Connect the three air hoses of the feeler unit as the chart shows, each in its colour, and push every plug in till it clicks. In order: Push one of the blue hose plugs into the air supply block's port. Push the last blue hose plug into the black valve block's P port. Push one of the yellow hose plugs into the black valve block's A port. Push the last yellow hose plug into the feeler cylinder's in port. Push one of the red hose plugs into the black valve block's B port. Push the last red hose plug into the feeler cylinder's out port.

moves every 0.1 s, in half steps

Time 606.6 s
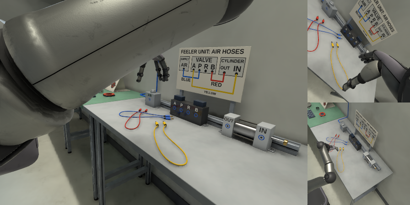C515 R497515385500600500575500566081t513490603i518589604m503589605r489590602e515477302

R498498501
hold
Ri501500500r500491501
Rm501500500r500464495
Ri502500500m502500500r502446473
Rr502457456
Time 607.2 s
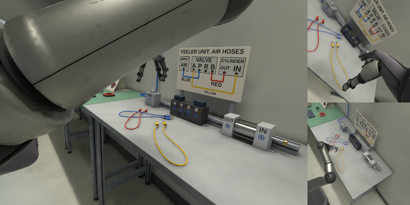C515 R497515385500600500575500566081t513490603i519589604m504589605r489553596e515477302

Rr502480461
Rr501497479
hold
Rr500500497
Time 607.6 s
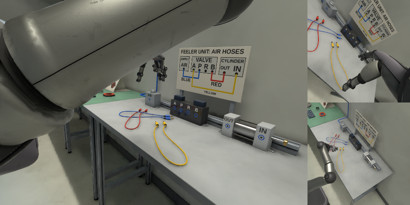C515 R497515385500600500575500566081t513489603i520589604m505589605r492533557e515477302

B501502500
B503507500
B505514500
B508522499
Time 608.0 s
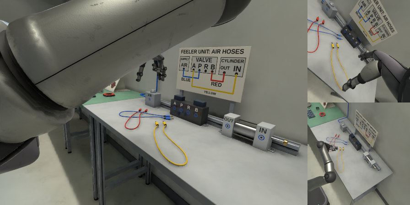C515 R496515387500600500575500566081t513489603i520589604m505589605r492533556e514477304

B511530499
B514537499
B516543499
B519548499
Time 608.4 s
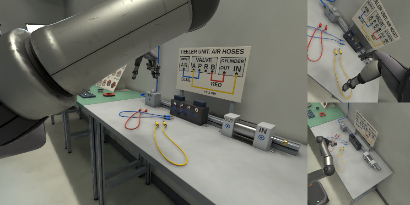C515 R491515401500600500576500565081t513489603i520589604m505589605r492533556e508477319

R498500501 B521553499
B522558499
B523562498
B525566498
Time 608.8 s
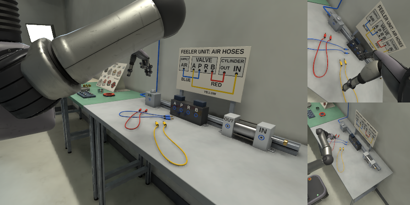C515 R484515421500600500576500565081t513489603i520589604m505589605r492533556e500477342

B526568498
B526570498
B527571498
B527571499
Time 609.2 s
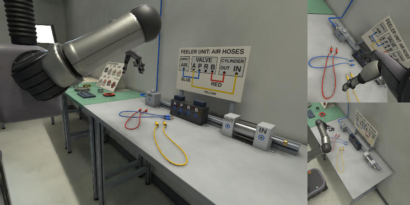C515 R473515453500600500576500565081t513489603i520589604m505589605r492533556e490477370

B526570499
B526568498
B525566498
B524562498
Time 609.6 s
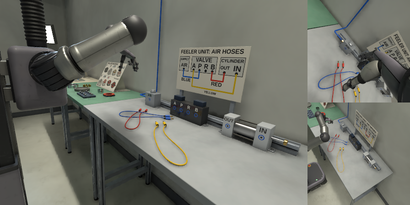C515 R463515481500600500577500564081t513489603i520589604m505589605r492533556e480477398

B522559499
B521554499
B519549499
B516543499
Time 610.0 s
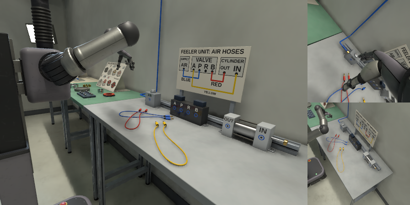C515 R455515504500600500577500564081t513489603i520589604m505589605r492533556e472477421

B514537499
B511530499
B509523499
B506516500
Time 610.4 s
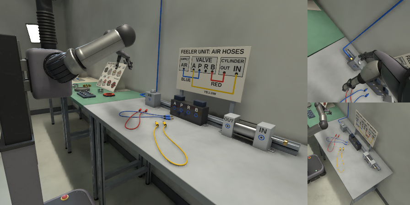C515 R451515517500600500577500564081t513489603i520589604m505589605r492533556e467477434

B503508500
hold
hold
R509504487500512500500t500501500i500498500m500499500
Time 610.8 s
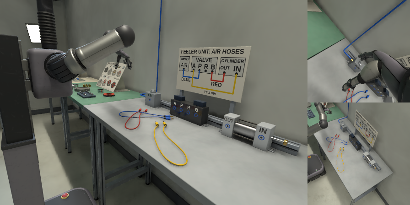C515 R450515519500600500577500564081t513489603i520589604m505589605r492533556e466477436

R520514482500524500500t500504501i500496501m500496500
R539528469500546500500t500505501i500496501m500497500
R556540454503564501500t500506501i500495501m500496500
R573548438503582501500i500496500m500495500
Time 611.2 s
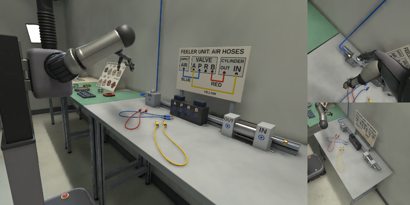C515 R455518515499600500587500549078t513495604i520584605m505586605r492533556e467478434

R584556429503594501500t500508502i500496501r500500499
R588560424502602499500t500503500i500498500r500501500
R590562423502604499500t500503500i500496500m500495500e504502485
R590562423502604499500i500497499m500495500e497490488
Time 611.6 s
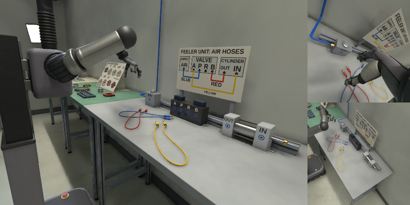C515 R468528504499600502600501500067t513500605i520579606m505581605r491534555e468479431

R590560423502604499500t500505499i500494499m500492500e494486492
R590560423501606497500t500508500i500496500m500495500e494488496
R590560423501606497500t500510500i500494500m500492500r500499500e498496501
R590562423501606497500t500504500i500494500m500495500e499502507
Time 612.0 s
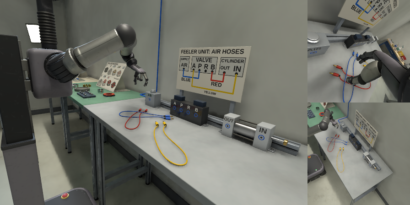C515 R482537492501600503585501447053t513507605i520573605m505573605r491534556e468478430

R590562423500604496500t500506500i500491500m500492500e504510509
R590562423500604496500t500502500i500495500m500495500e510524508
R590560423500604496500t500507500i500495500m500495500
R590562423500604496500i500495500m500495500
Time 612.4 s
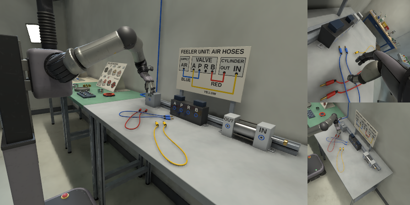C515 R496547481504600503545501410041t513512605i520565605m505565605r492533556e469480431

R589566426500602496500t500507500m500495500
R585578430500596496500i500495500m500495500
R573590438498586496500t500505500i500495500m500495500
R552590454499562498500t500505500i500495500m500495500
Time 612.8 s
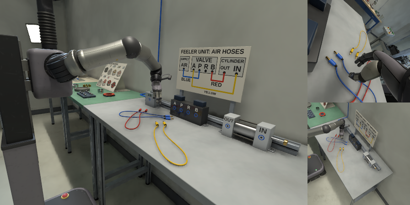C515 R510558470506600500494501400028t513519605i520559605m505559605r492533556e473490433

R531578471499538498500t500508498i500497499m500496499r500500499
R513552485t501517495i499492498m500492497r500500498
R504528494t500504499i500498500m500498500r500501500
Rt500507498i500496499m500497499r500501499
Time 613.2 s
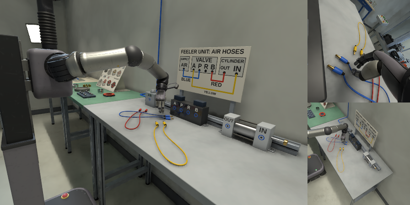C515 R514568466506600499478500403008t514532602i519553604m505552604r492534554e475497434

Rt499491502i501503501m500504501r500500501
Rm500503501
hold
hold
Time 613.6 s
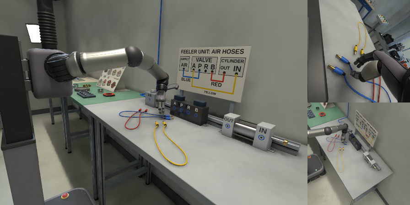C515 R514569466507600499477500403020t512524604i520555605m505556605r492534555e475498435

hold
hold
R496496502
R495496503
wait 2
